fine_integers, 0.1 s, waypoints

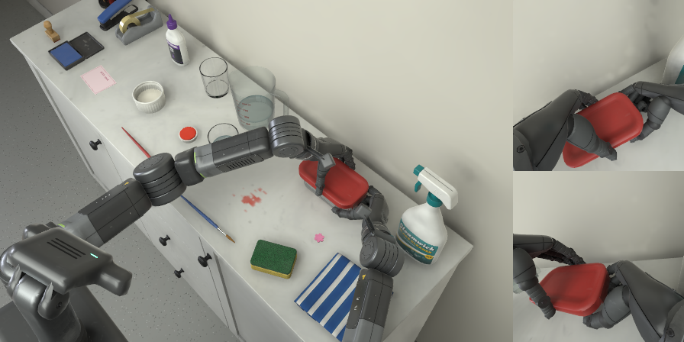R 710 -24 883, 0 85 -52, 100 0 0, 49, tips 15 3 124, 15 87 125, 6 45 63, -10 43 56, -22 42 50. L 706 24 927, -3 -23 -97, -100 2 3, 94, tips 16 7 125, 21 -102 125, 4 -101 126, -13 -101 122, -28 -105 102. Camera 140 -426 1966, 35 47 -81, 74 -67 -7
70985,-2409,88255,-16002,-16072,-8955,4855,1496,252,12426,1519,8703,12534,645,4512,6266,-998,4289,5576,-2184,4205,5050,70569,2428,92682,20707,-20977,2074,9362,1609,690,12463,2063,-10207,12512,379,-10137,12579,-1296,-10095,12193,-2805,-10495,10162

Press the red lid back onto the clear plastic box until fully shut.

70990,-2330,88215,-16033,-16065,-8883,3369,1533,2472,12376,1731,6480,12356,651,4434,6316,-1016,4314,5567,-2081,4029,5205,70562,2468,91482,20694,-21024,2144,7925,1637,-4387,12353,2007,-7537,12867,462,-8642,12581,-1259,-9312,12298,-2820,-10539,10116
